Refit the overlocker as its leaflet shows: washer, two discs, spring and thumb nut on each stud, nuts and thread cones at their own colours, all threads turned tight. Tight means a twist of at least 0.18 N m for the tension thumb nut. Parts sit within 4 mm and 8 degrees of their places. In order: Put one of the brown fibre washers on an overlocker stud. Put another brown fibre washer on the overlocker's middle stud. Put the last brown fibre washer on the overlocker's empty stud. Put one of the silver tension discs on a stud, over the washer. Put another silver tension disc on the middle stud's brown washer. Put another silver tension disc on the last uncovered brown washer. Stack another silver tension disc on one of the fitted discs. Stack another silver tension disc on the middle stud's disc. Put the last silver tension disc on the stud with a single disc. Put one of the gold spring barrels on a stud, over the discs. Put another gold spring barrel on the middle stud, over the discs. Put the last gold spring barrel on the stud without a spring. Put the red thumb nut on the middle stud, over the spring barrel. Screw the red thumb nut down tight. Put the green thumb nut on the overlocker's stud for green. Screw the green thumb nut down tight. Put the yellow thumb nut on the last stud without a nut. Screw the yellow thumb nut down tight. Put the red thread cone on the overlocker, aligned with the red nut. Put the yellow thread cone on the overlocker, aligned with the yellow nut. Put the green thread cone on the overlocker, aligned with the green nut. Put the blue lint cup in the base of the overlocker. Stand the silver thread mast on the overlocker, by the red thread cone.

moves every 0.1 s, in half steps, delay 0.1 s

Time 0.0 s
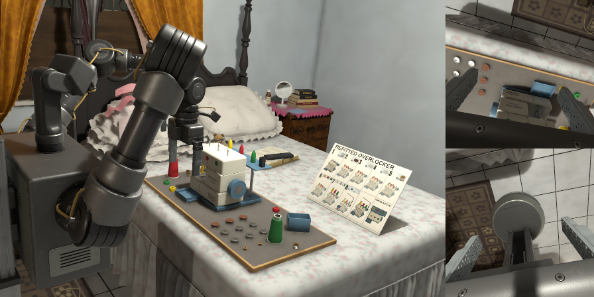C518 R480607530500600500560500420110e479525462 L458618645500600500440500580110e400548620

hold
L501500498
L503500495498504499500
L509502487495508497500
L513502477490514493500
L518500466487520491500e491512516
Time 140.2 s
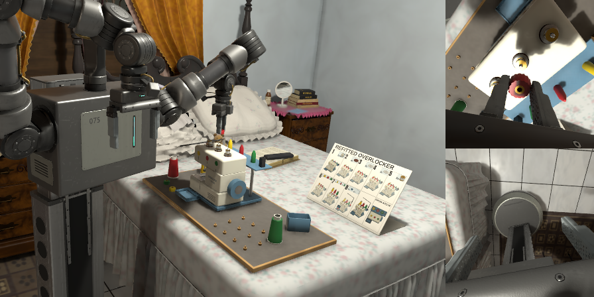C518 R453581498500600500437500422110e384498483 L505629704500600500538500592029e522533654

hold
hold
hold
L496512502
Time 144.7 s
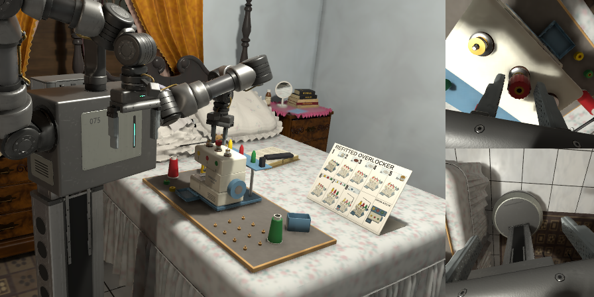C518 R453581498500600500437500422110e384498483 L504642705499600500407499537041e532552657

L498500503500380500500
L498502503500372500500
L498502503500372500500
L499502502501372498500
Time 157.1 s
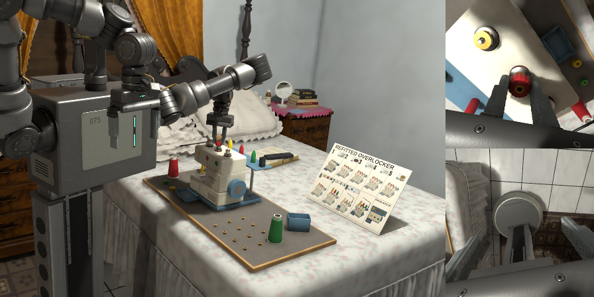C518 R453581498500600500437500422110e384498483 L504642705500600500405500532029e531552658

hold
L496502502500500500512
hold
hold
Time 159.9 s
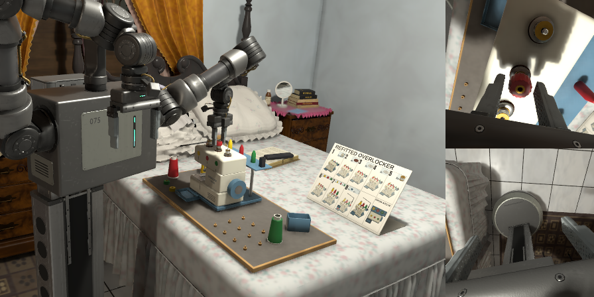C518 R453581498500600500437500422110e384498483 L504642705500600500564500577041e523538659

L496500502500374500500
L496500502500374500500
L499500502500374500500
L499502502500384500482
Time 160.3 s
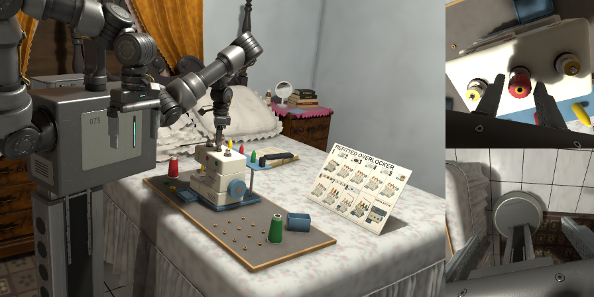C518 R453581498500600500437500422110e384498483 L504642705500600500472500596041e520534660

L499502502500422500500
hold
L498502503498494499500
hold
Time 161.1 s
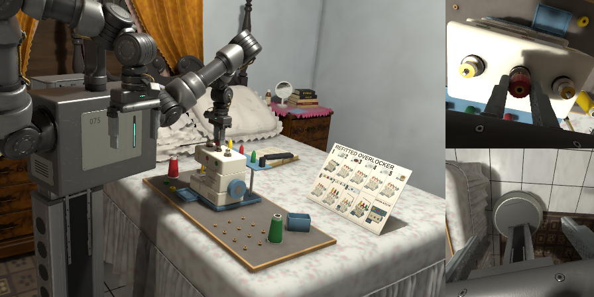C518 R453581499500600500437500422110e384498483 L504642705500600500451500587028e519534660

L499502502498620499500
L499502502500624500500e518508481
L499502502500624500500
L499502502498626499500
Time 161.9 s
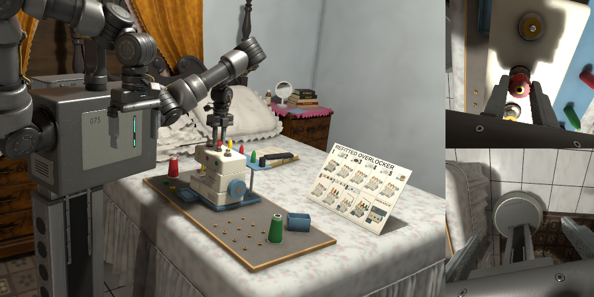C518 R453581499500600500437500422110e384498483 L504642705500600500589500545028e524539659

L497502501500626500500
L496502499500626500500e515506479
L496502499500626500500
L496502499500626500500
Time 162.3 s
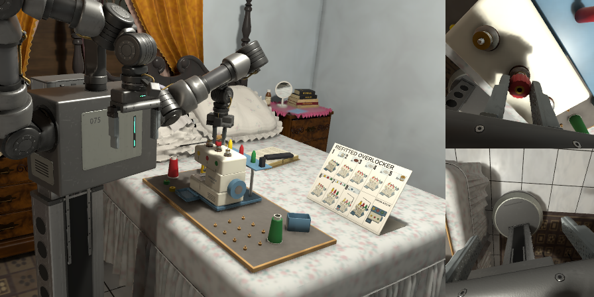C518 R453581499500600500437500422110e384498483 L504642705500600500587500451028e526542659

L496502499500624500500
L496502499500624500500
L496502499500624500500
L494502501500626500500
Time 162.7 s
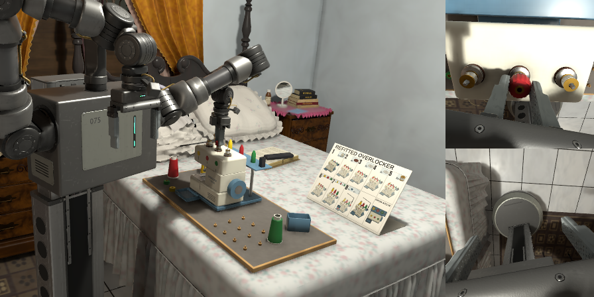C518 R453581499500600500437500422110e384498483 L504642705500600500519500402028e528546658

L494502501500626500500
L494502501500626500500
L494502501500626500500
L494502501500626500500
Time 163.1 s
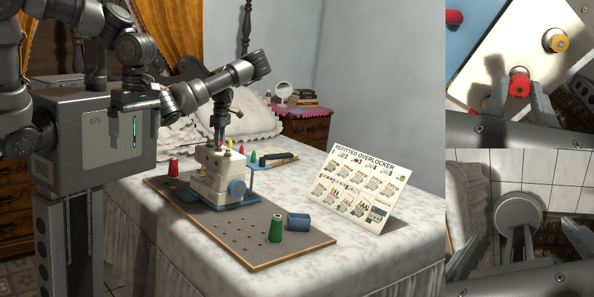C518 R453581498500600500437500422110e384498483 L504642705500600500445500416028e530548658

L496502502500626500500e511504481
L496502502500626500500
L496502502500626500500
L496502502500618500500
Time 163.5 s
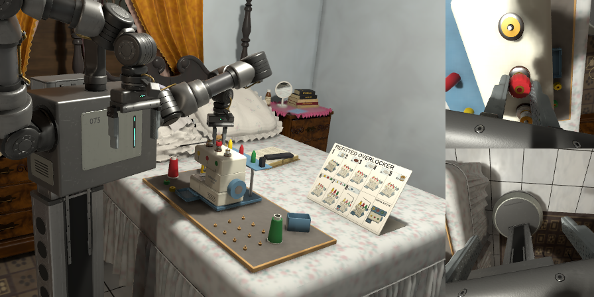C518 R453581498500600500437500422110e384498483 L504642705500600500401500488028e531550657

L496502502500578500500
hold
hold
hold
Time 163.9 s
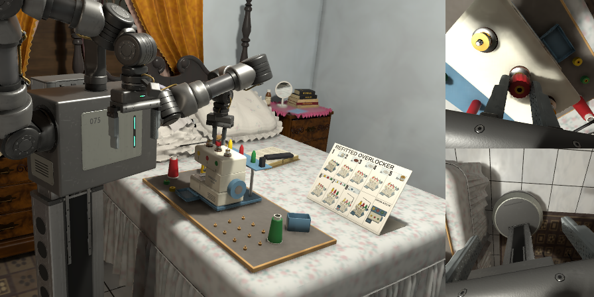C518 R453581498500600500437500422110e384498483 L504642705500600500406499533028e532552657

L498502503498500499512
hold
hold
hold
L499502502500474500500
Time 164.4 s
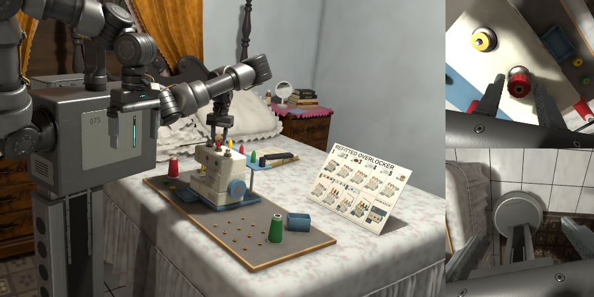C518 R453581499500600500437500422110e384498483 L504642705500600500406500533040e531552658

L499500502500428500500
L497500501500392500500
L497500501500378500500
L499502502500376500500
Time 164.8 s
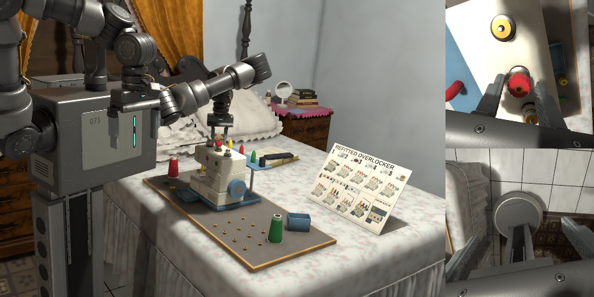C518 R453581498500600500437500422110e384498483 L504642705500600500404500471040e531551658

L499502502500374500500
L499502502500376500500
L496500502500376500500e498476482
L496500502500376500500
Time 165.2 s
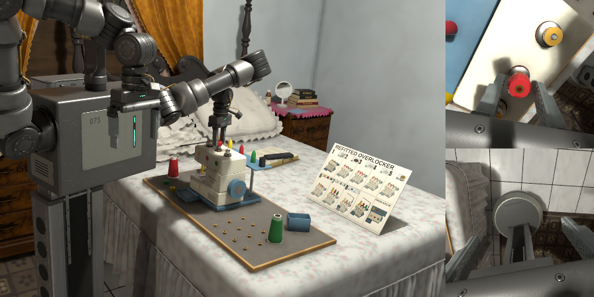C518 R453581498500600500437500422110e384498483 L504642705500600500461500408040e529548658

L497500501500376500500
L499502502500376500500
L499502502500374500500
L499502502500374500500
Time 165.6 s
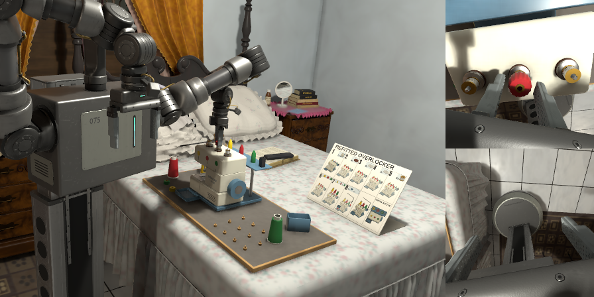C518 R453581498500600500437500422110e384498483 L504642705500600500534500406040e528545658

L498500503500376500500
L499500502500376500500
L497500501500374500500e494476484
L497502501499374502500
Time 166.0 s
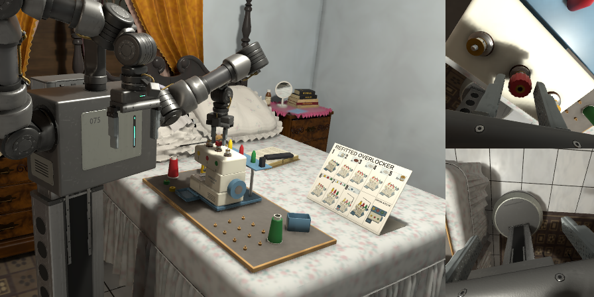C518 R453581498500600500437500422110e384498483 L504642705500600500597500476040e526542659

L498502503500376500500
L498502503500376500500
L499502502500376500500
L499500502500376500500
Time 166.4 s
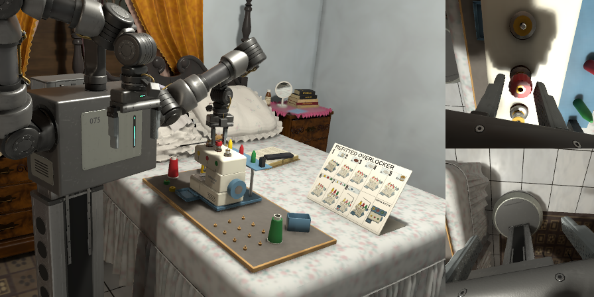C518 R453581499500600500437500422110e384498483 L504642705500600500587500550040e524539659

L499500502500376500500
L497500501500402500482
L496502502500448500500
L498502503
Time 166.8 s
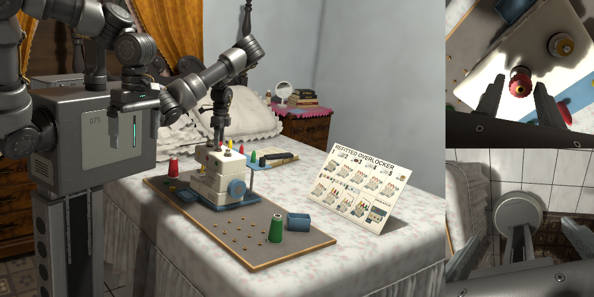C518 R453581498500600500437500422110e384498483 L504642705500600500530500595040e522537659

hold
hold
hold
L497502501498526499492
L497502501500570500500e510500482
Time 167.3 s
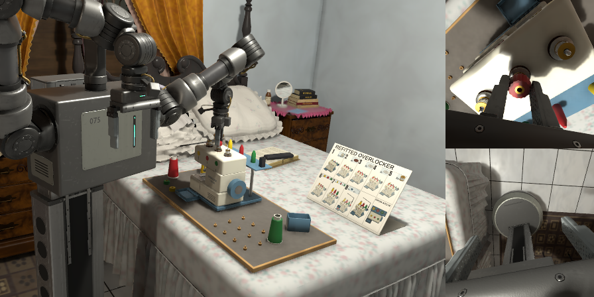C518 R453581499500600500437500422110e384498483 L504642705500600501529499596029e522537660

L497502501500604500500
L497502501500616500500
L497502501500620500500
L497502501500620500500
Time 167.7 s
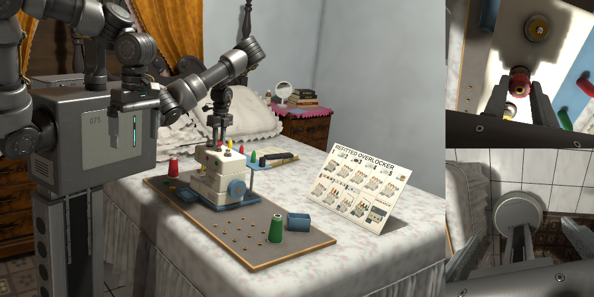C518 R453581499500600500437500422110e384498483 L504642705500600500589500546028e524539659

L497502501500618500500
L496502499500620500500
L496502499500620500500
L496502499500618500500
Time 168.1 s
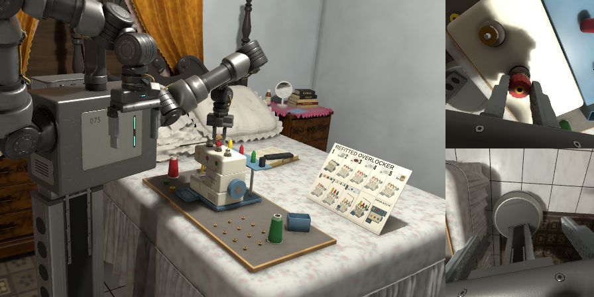C518 R453581499500600500437500422110e384498483 L504642705500600500594500465028e526542659

L496502499500618500500
L496502499500618500500
L496502499500618500500e514508480
L496502499500618500500
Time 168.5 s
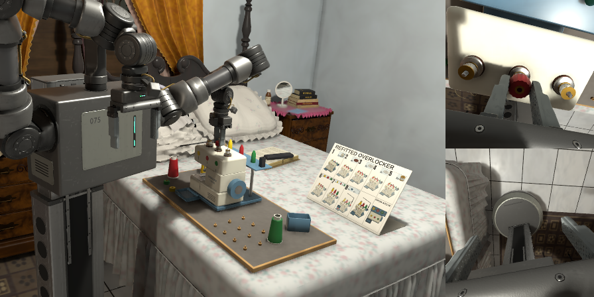C518 R453581499500600500437500422110e384498483 L504642705500600500538500407028e528545658

L494502501500618500500
L494502501500618500500
L494502501500620500500
L494502501500618500500
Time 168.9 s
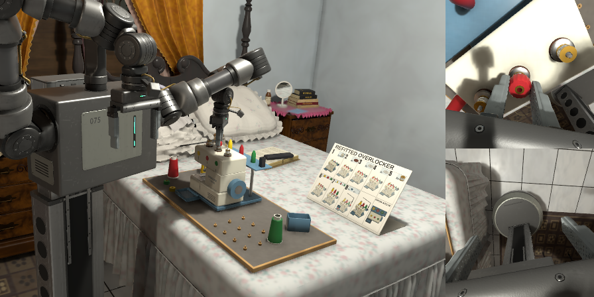C518 R453581498500600500437500422110e384498483 L504642705500600500467500406028e529547658

L494502501500618500500
L496502502500620500500
L496502502500596500500
L496502502500554500500
